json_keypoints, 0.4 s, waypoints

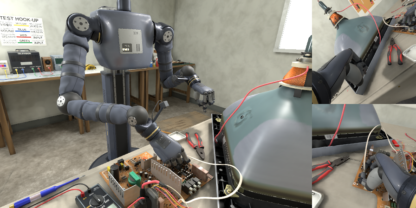R 572 -40 708, -2 49 -87, 100 7 2, 3, tips 19 34 106, 19 58 107, 7 45 62, -10 43 56, -22 42 51. L 434 225 803, 32 0 -95, -95 5 -32, 0, tips 21 -44 80, 18 -47 124, 6 -44 75, -10 -40 66, -22 -39 60. Base. Camera 955 -409 1108, -78 53 -34, 55 83 2
{"right": {"points": [574.2, -99.4, 812.1, 560.3, -40.9, 707.6, 583.0, -39.2, 708.0], "thumb": [19.2, 33.7, 105.6], "index": [19.2, 57.8, 107.5], "middle": [6.6, 45.1, 62.5], "ring": [-9.8, 42.8, 55.5], "little": [-21.8, 41.5, 50.6]}, "left": {"points": [394.9, 224.4, 916.4, 424.3, 225.5, 799.6, 443.2, 224.5, 806.1], "thumb": [20.6, -44.1, 80.2], "index": [17.6, -47.4, 124.4], "middle": [5.9, -43.7, 74.7], "ring": [-10.0, -40.4, 66.0], "little": [-22.4, -38.8, 59.9]}, "base": [0.0, 0.0, 0.000]}

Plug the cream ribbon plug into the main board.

{"right": {"points": [573.8, -101.6, 800.9, 559.9, -43.9, 696.1, 579.9, -42.5, 696.2], "thumb": [19.4, 49.8, 96.9], "index": [21.9, 41.8, 97.3], "middle": [6.6, 45.1, 62.4], "ring": [-10.0, 42.2, 56.1], "little": [-21.4, 41.6, 51.0]}, "left": {"points": [396.9, 224.1, 915.6, 425.8, 225.3, 798.8, 444.9, 224.3, 805.2], "thumb": [20.5, -44.2, 80.0], "index": [17.2, -47.0, 124.0], "middle": [5.7, -43.1, 74.5], "ring": [-10.0, -40.4, 65.9], "little": [-22.3, -38.3, 59.9]}}
